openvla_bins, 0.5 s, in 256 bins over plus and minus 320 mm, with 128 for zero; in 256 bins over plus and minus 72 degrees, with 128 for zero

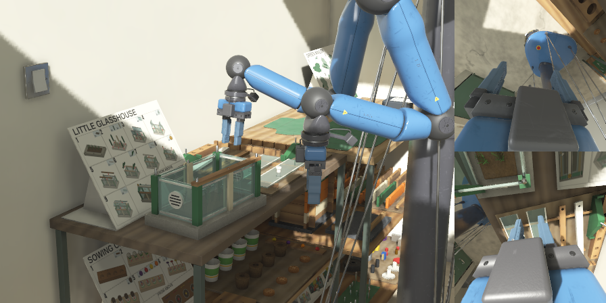R 13 -35 2194, -9 98 18, -85 -17 49, 32. L 211 99 1751, -1 96 28, 8 -28 96, 94. Base. Camera 734, 1 -96 -28

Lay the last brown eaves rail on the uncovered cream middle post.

120 134 183 134 127 121 86 128 128 128 128 128 128 255 128 128 128
